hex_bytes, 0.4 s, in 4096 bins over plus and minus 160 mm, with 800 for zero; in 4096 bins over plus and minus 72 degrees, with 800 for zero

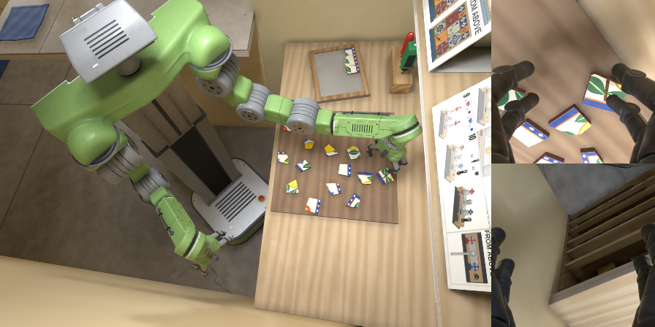R -310 1078 122, 0 100 0, 60 0 80, 126, tips 18 -74 147, 18 74 147, -18 74 147, -18 -74 147. L 319 1115 452, -1 100 2, 62 2 -78, 74, tips 18 45 147, 18 -46 147, -18 -45 147, -18 45 147. Base. Camera 2050, -17 91 39, 98 18 0

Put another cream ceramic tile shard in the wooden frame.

8008008008008008000008008008008008008008008008008008008006C8A067F37EE7F498D682800800800800800800800800800800800800800800800
